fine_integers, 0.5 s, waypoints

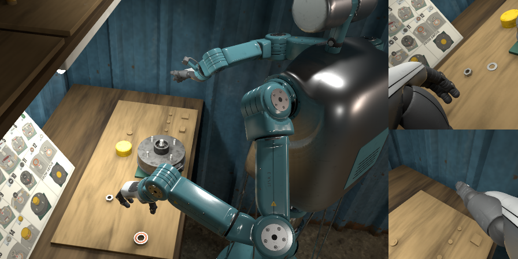R 494 144 214, 16 53 -83, 81 -55 -19, 28, tips 55 104 74, 26 141 100, 4 154 102. L 210 501 116, 3 -17 -98, -89 -45 5, 61, tips 15 -6 124, 24 -81 125, 6 -83 125. Base. Camera -364 869 962, 56 -54 -63, -65 -76 7
49376,14435,21378,-23830,-11838,-5498,2840,5541,10384,7379,2613,14087,10033,435,15361,10192,20991,50074,11564,25649,-15670,1764,6139,1518,-553,12437,2385,-8099,12535,627,-8284,12508,0,0,0

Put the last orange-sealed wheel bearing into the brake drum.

49381,14442,21379,-23837,-11839,-5508,2815,5553,10377,7382,2710,14307,9716,445,15357,10199,17305,52581,7381,26218,-17416,59,5100,1419,-1421,12441,2380,-7915,12538,625,-7915,12512,-2,0,3
